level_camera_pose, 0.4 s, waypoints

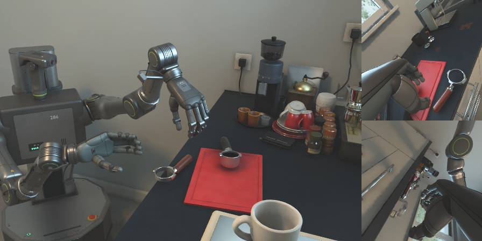R -153 591 955, 88 -1 -47, 47 -10 88, 92, tips 18 0 148, 25 111 150, 5 110 149, -15 111 145, -33 112 128. L 27 508 1011, 8 100 2, -64 4 77, 46, tips 18 -24 148, 25 -88 149, 5 -87 149, -15 -88 145, -33 -90 130. Camera 657, 1 43 90, 100 -2 0
R462648489588499453547490588092t500500500i500500500m500500500r500500500l500500500 L507627503508600502436504577046t500500500i500500500m500500500r500500500l500500500

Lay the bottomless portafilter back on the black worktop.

done
